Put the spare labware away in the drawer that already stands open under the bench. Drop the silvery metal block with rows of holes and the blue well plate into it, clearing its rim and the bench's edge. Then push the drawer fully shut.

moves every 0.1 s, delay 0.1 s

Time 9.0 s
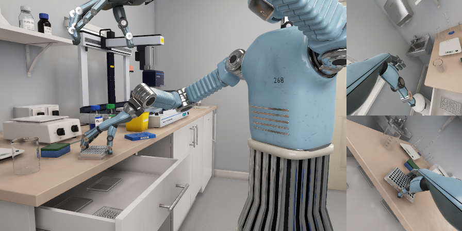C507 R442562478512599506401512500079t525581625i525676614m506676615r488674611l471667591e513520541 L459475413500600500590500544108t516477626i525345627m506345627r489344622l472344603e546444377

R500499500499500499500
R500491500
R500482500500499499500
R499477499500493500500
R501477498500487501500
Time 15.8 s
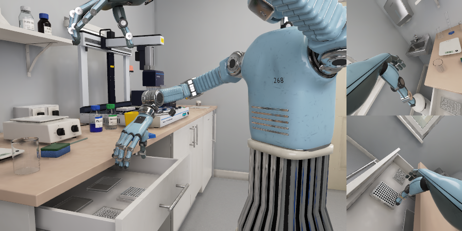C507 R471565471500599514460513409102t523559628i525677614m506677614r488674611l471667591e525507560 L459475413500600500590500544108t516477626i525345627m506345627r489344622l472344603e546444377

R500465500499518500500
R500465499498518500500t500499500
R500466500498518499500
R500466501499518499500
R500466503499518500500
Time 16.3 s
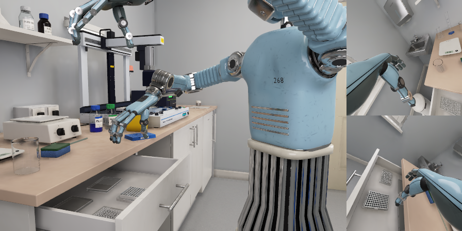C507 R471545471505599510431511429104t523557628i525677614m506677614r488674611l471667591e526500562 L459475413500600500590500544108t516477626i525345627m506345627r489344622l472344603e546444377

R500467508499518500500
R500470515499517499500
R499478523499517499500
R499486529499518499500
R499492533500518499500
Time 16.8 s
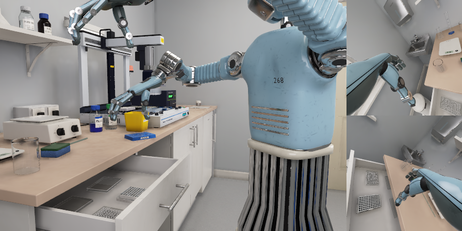C507 R470529481508600505409509460104t523557628i525677614m506677614r488674611l471667591e527491565 L459475413500600500590500544108t516477626i525345627m506345627r489344622l472344603e546444377

R499497535500518499500
R499500536500518500500
R499501536500518500500
R499501535499518499500
R499501535499518499500
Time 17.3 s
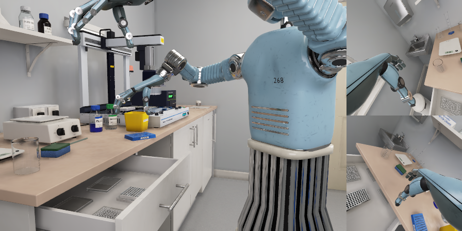C507 R470528498509600500401509490104t523557628i525677614m506677614r488674611l471667591e535493569 L459475413500600500590500544108t516477626i525345627m506345627r489344622l472344603e546444377

R499502536500518499500
R499503536500518499500
R499505535500518499500
R499508535500518499500
R499511534500518499500
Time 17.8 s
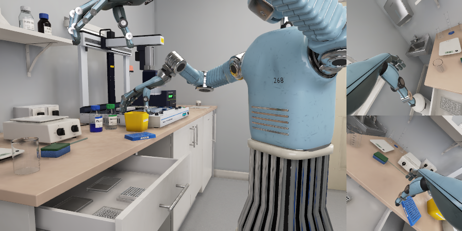C507 R469530517509599495404510525104t523557628i525677614m506677614r488674611l471667591e543499572 L459475413500600500590500544108t516477626i525345627m506345627r489344622l472344603e546444377

R500513533499518500500
R500516531499518500500
R500519530500518499500e506505501
R499521528500518499500e503503500
R499522527500518500500
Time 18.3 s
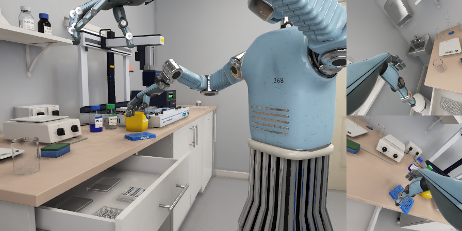C507 R469538535507599490418512556104t523557628i525677614m506677614r488674611l471667591e548503573 L459475413500600500590500544108t516477626i525345627m506345627r489344622l472344603e546444377

R500521525499517500500
R500520523499516500500
R500516518500513500500
R500511511500508500500
R501505505501504500500
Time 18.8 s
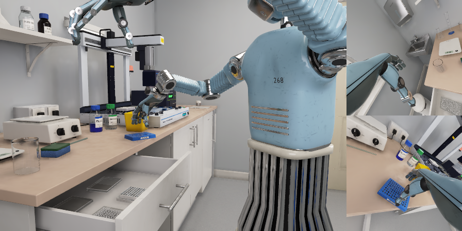C507 R468549547504599486438513577104t523557628i525677614m506677614r488674611l471667591e549508571 L459475413500600500590500544108t516477626i525345627m506345627r489344622l472344603e546444377

hold
hold
hold
R500507500
R500516500
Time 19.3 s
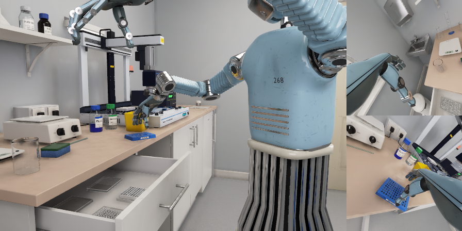C507 R468550548504599487439512579104t523557628i525677614m506677614r488674611l471667591e549509571 L459475413500600500590500544108t516477626i525345627m506345627r489344622l472344603e546444377

R501521500
R501520500
R501516501499500500500
R501510501
R501505500
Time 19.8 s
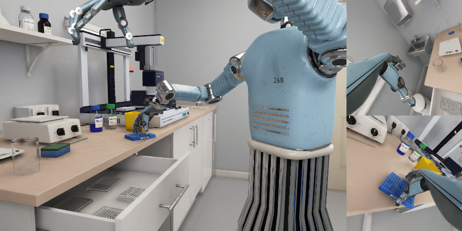C507 R469560548504599486439513578104t523557628i525677614m506677614r488674611l471667591e551513570 L459475413500600500590500544108t516477626i525345627m506345627r489344622l472344603e546444377

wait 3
Rt500499501
Rt501510500
hold
Rt501511499
Rt501511499
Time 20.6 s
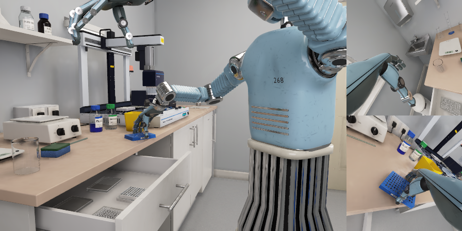C507 R469561548504599486439513578097t524564628i525677614m506677614r488674611l471667591e551514570 L459475413500600500590500544108t516477626i525345627m506345627r489344622l472344603e546444377

Rt501510498
Rt501510498
Rt501510497
Rt501510497
Rt501510497
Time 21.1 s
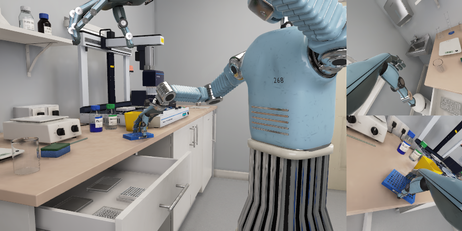C507 R469561548504599486439513578082t526579626i525677614m506677614r488675611l471667591e551514570 L459475413500600500590500544108t516477626i525345627m506345627r489344622l472344603e546444377

Rt501510497
Rt501510496
R500498500t501510496
R500490500t500510496e498493503
R501481500500498500500
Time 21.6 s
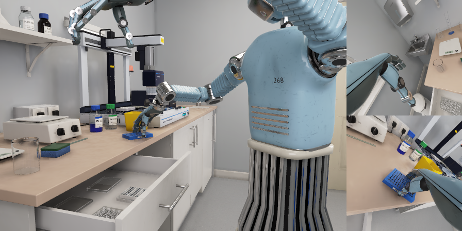C507 R469560548504599486439513578078t527585624i524680612m506680613r488677609l471667591e551514570 L459475413500600500590500544108t516477626i525345627m506345627r489344622l472344603e546444377

R501480499500493500500
R500482498501487500500
R499485495501483500500
R499488490500482500500
R500493486499482500500
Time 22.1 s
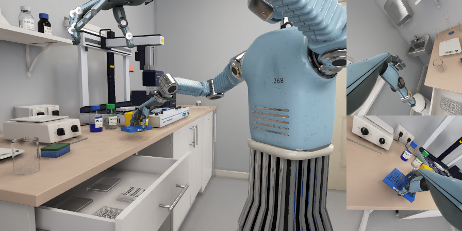C507 R469551547506599488426513566078t527586623i524680611m506680612r487678609l471667591e555507573 L459475413500600500590500544108t516477626i525345627m506345627r489344622l472344603e546445377

R500496483500482500500e509493504
R499498483500482500500e507494503
R499500482500483501500e506496502
R499501482500483501500
R500500482500482500500
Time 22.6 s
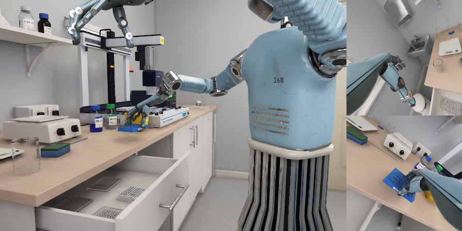C507 R468549538510599491408513537078t527586624i524680611m506680612r487678609l471667591e559504575 L459475413500600500590500544108t516477626i525345627m506345627r489344622l472344603e546444377

R502500483499482500500
R503500483499483500500
R504501484500483500500
R505501483500482500500
R507501484499482500500
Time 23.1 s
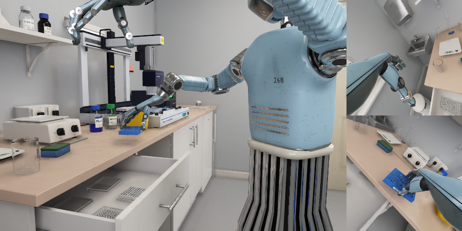C507 R469550529513599495401513503078t527586623i524680611m506680612r487678609l471667591e562501576 L459475413500600500590500544108t516477626i525345627m506345627r489344622l472344603e546444377

R507500484499483500500
R508500484500483500500
R508500484500482500500
R509500485499482500500e499487502
R510501486499483500500e499487502
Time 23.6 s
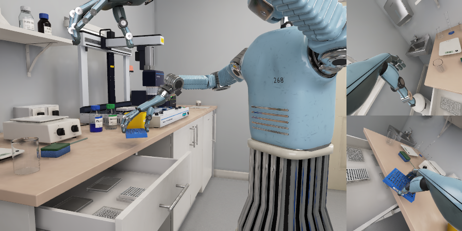C507 R473550520514599500406513469078t527586623i524680611m506680612r487678609l471667591e562497577 L459475413500600500590500544108t516477626i525345627m506345627r489344622l472344603e546444377

R510501486500483500500
R511500486500482500500
R511500486500482500500
R511500486500483500500
R511500486500482500500
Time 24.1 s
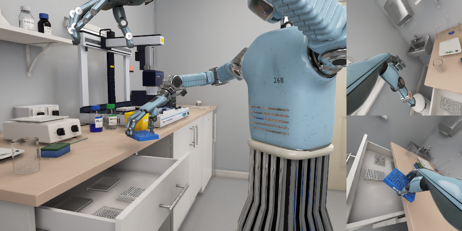C507 R478551512513599505422513439078t527586623i524680611m506680612r487678609l471667591e561491578 L459475413500600500590500544108t516477626i525345627m506345627r489344622l472344603e546444377

R512501486499482499500
R511501487499483499500
R510500488500485500500
R508500491500488500500
R506500494500492500500
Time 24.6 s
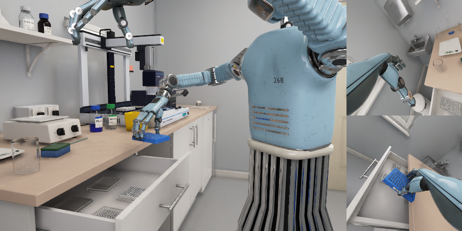C507 R484551505511599508446513417078t527586623i524680611m506680612r487678609l471667591e556491577 L459475413500600500590500544108t516477626i525345627m506345627r489344622l472344603e546444377

R503499497500496500500
hold
R500500500
R500500500
hold
hold
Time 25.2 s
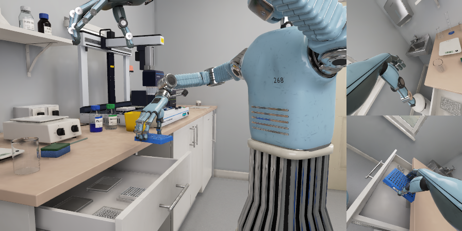C507 R486551503511599509453513413078t527586623i524680611m506680612r487678609l471667591e555492577 L459475413500600500590500544108t516477626i525345627m506345627r489344622l472344603e546444377

R500509501500499500500
R499520503500498500500
R499531503500497500500e497511498
R499540502e495516496
R499545501e497522495
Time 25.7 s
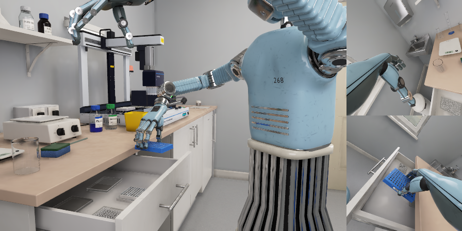C507 R485562504511599510456514411078t527586623i524680611m506680612r487678609l471667591e554495576 L459475413500600500590500544108t516477626i525345627m506345627r489344622l472344603e546444377

R500548501
R501548500
R501545500
R500537500
R500528500
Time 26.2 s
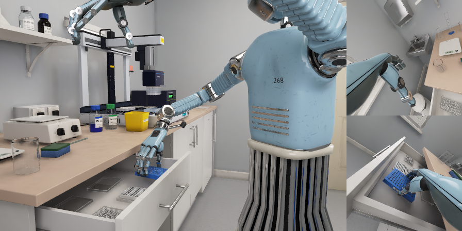C507 R485588505511599510456514411078t527586623i524680611m506680612r487678609l471667591e553510572 L459475413500600500590500544108t516477626i525345627m506345627r489344622l472344603e546444377

R501519500
R501512500
R500505500
R500501500
hold
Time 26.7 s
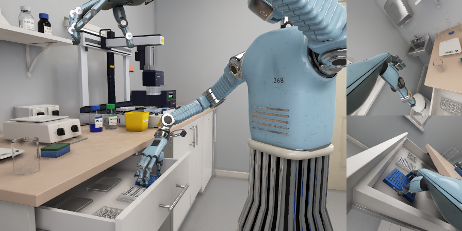C507 R485596505511599509456513411078t527586623i524681611m506680612r487678609l471667591e553517569 L459475413500600500590500544108t516477626i525345627m506345627r489344622l472344603e546444377

hold
Rt500496501i500500501m500500501r500500501
Ri500500501m500500501r500500501
Ri500499500m500499500r500499500
Rt499498500
hold
Rt500500499
Rt500500499i500501500
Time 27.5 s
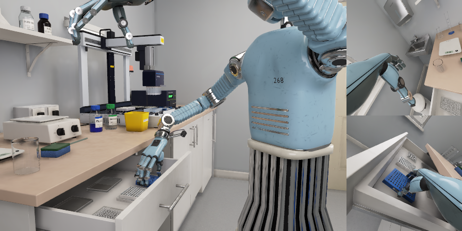C507 R485596505511599510456513411082t527581624i524680611m506680612r487677609l471667591e553517569 L459475413500600500590500544108t516477626i525345627m506345627r489344622l472344603e546444377

Rt500499500
Rt500497501
Rt500496501
Rt499492502
Rt499491502
R500498499t499492501m500501500 L501501500
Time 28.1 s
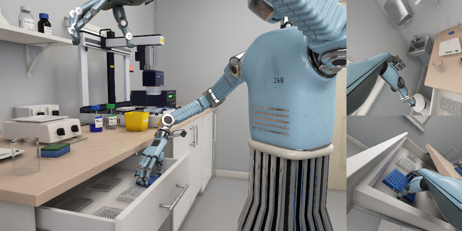C507 R485596505511599510456513411089t526575625i524681611m506680612r487677609l471667591e553517569 L459475413500600500590500544108t516477626i525345627m506345627r489344622l472344603e546444377

R500491498t499491501 L506508499500502499500
R499481498t499492501 L512517497500504498500
R499469498 L519528495500506498500
R500460499t499494501 L524536495501507497500
R501455500t499494501 L528541494501508495500
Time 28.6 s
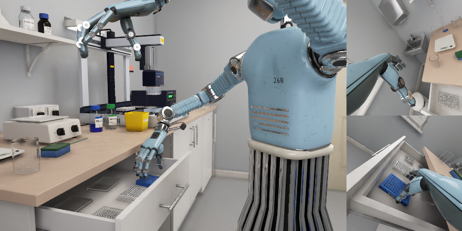C507 R485585504510599510456513411101t525563627i524681611m506681612r487677609l471667591e553512571 L465484412502600500593498538108t516477626i525345627m506345627r489344622l472344603e549448371

R501452500t499495500 L529543494500509495500
R501451499t500497500e499467508 L529544494500509495500
R501452499e500471506 L528543495501509495500
R500454499t500499500e501477504 L528543495501509495500
R500458500e502482503 L529543495501509495500
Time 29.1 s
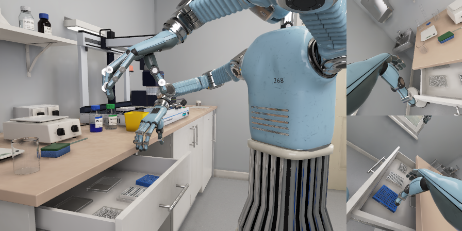C507 R485559504510599510456513411107t524558628i524681611m506681612r487677609l471667591e553495576 L481508409511599499597490521108t516477626i525345627m506345627r489344622l472344603e557459356

R500468500 L529543495501509495500
R500478500 L529543494500509496500
R500489501 L528544494500508496500
L528544495501508495500
R500500500 L529544495501509495500
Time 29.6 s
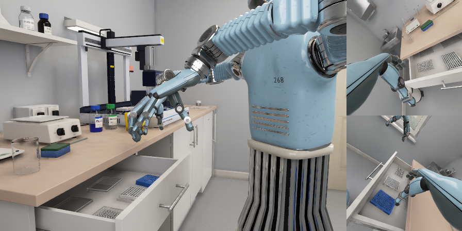C507 R485546504511599510456513411107t524557628i524681611m506681612r487677609l471667591e554490577 L497533406518598497598482505108t516477626i525345627m506345627r489344622l472344603e568471346

L528543495500509496500
L526544496500509496500
L522547496500509495500
L516549497500509495500
L511551498501509496500
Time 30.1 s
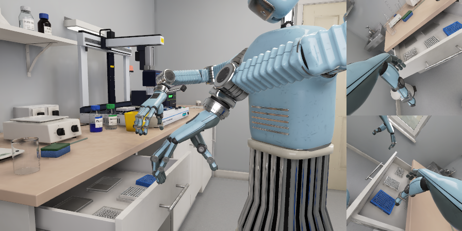C507 R485546504511599510456513411107t524557628i524681611m506681612r487677609l471667591e554490577 L512558403526596493596473487108t516477626i525345627m506345627r489344622l472344603e578483340

L506552499501508496500
L501551500500508496500e493523506
L496547502500508497500e488520509
L493539502500506497500
L486525504500503499500
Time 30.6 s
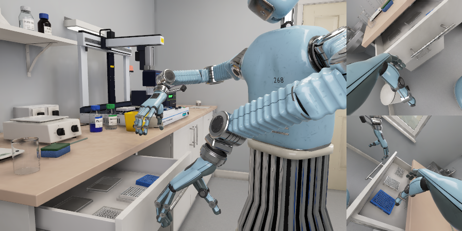C507 R485546504511599510456513411107t524557628i524681611m506681612r487677609l471667591e554490577 L513586403532594489590466472108t516477626i525345627m506345627r489344622l472344603e576496343

L478512507
L473505509501500502500
L468502510502500505500
L462502512502500507500
L458502514502500508500m500496498
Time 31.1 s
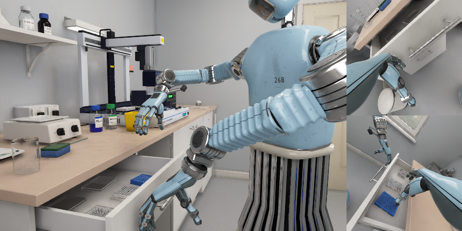C507 R485546504511599510456513411107t524557628i524681611m506681612r487677609l471667591e554490577 L500592407529595491590470469108t516477626i525345627m507347628r489344622l472344603e567502349

L457501514502500509500
L457501514503500509500m500495498
L458501514503500509500
R500500500500499500500 L459501513502500509500m500495498
L460502513502500509500m500496497
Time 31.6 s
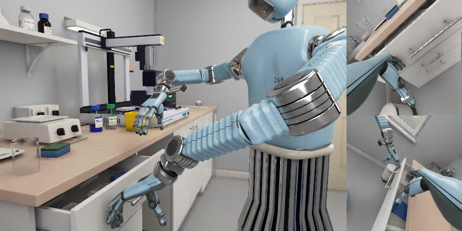C507 R485546504511599510456513411107t524557628i524681611m506681612r487677609l471667591e554490577 L477595415514599496594485468108t516477626i525345627m507345628r489344622l472344603e558510360

L460503513502500508500
L463502512502500508500
L467502511502500507500m499494498
L474501509m500493498
L481500506500500502500
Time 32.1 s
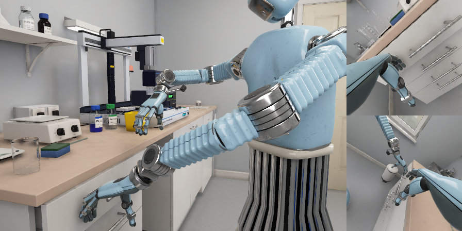C507 R485546504510599510457513411107t524557628i524681611m506681612r487677609l471667591e554490577 L456597422502600500595498468108t516477626i525345627m506346627r489344622l472344603e549515374

L484500505500500502500
L486500505
L492500502
Lm500502501
hold
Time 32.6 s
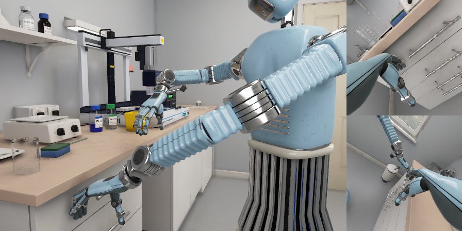C507 R485546504510599510457513411107t524557628i524681611m506681612r487677609l471667591e554490577 L450597425500600500595500468108t516477626i525345627m507344627r489344622l472344603e543514383

hold
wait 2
L509500497
L519499493
L530497489
L538495487m500501500
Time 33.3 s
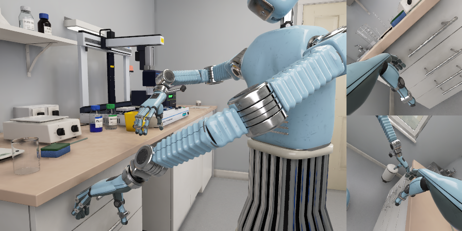C507 R485546504511599510457513411107t524557628i524681611m506681612r487677609l471667591e554490577 L453596423500600500595500468108t516477626i525345627m507344627r489344622l472344603e547515378

L541494486
L540494487
L532496490
L521498494
L511499497
